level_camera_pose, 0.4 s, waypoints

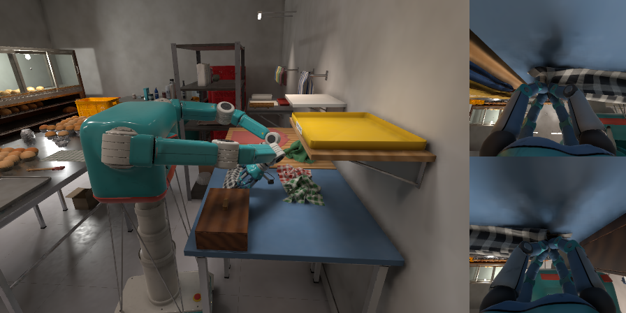R 17 526 957, -68 73 7, -58 -49 -65, 1, tips 0 -6 123, 10 0 123, 0 8 123, -8 0 120. L 40 528 1165, -68 72 7, 44 49 -75, 2, tips 0 8 123, 8 0 122, 0 -8 123, -8 0 123. Base. Camera 567, -1 38 93, 100 2 0
R504632489432573507442451435001t500500500i500500500m500500500r500500500 L510632541432572507544549425002t500500500i500500500m500500500r500500500 B500500500

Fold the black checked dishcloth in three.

R507634489436577506439454435000t500530474i462500462m500462461r532500469 L513635541436576507546546424000t500470475i463500463m500538461r540500461
